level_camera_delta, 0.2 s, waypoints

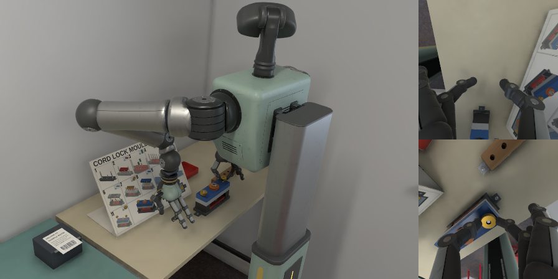R 133 909 1506, 0 100 0, 95 0 31, 22, tips 0 -20 144, 23 79 145, 0 20 146, -23 81 144. L -85 925 1232, 0 100 0, -80 0 60, 42, tips 0 30 145, 23 -102 129, 0 -29 147, -23 -100 131. Base. Camera 1018, 3 44 90, 100 -8 0

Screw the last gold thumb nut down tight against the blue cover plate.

R500500499500557500485t500511496i500500500m500481493r500500500 L500500500500500500501t500500500i500500500m500500500r500497497 B500500500
